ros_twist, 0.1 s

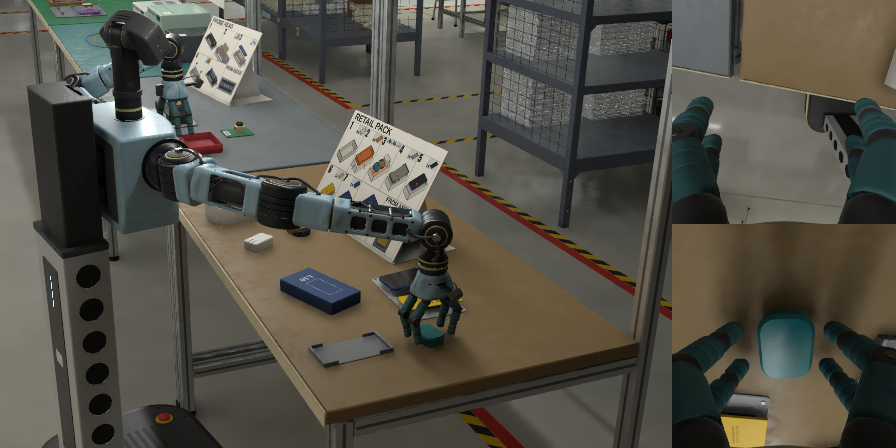R 402 -688 25, 0 0 -100, -100 4 0, 65, tips 19 -41 131, 19 41 131, -19 40 131, -19 -41 131. L 330 385 198, 0 0 -100, 0 -100 0, 112, tips 19 66 131, 19 -66 131, -19 -66 131, -19 66 131. Base. Camera -715 -2029 962, 51 77 -38, 84 -55 1

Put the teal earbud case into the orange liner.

right_twist: {linear: {x: 0.000, y: 0.001, z: -0.005}, angular: {x: 0.00, y: 0.00, z: 0.00}}
right_gripper: {position: 0.066}
right_thumb: {thumb_x: 0.000, thumb_y: 0.000, thumb_z: 0.000}
right_index: {index_x: 0.000, index_y: 0.000, index_z: 0.000}
right_middle: {middle_x: 0.000, middle_y: 0.000, middle_z: 0.000}
right_ring: {ring_x: 0.000, ring_y: 0.000, ring_z: 0.000}
left_twist: {linear: {x: 0.000, y: 0.000, z: 0.000}, angular: {x: 0.00, y: 0.00, z: 0.00}}
left_gripper: {position: 0.112}
left_thumb: {thumb_x: 0.000, thumb_y: 0.000, thumb_z: 0.000}
left_index: {index_x: 0.000, index_y: 0.000, index_z: 0.000}
left_middle: {middle_x: 0.000, middle_y: 0.000, middle_z: 0.000}
left_ring: {ring_x: 0.000, ring_y: 0.000, ring_z: 0.000}
cmd_vel: {linear: {x: 0.000, y: 0.000}, angular: {z: 0.00}}
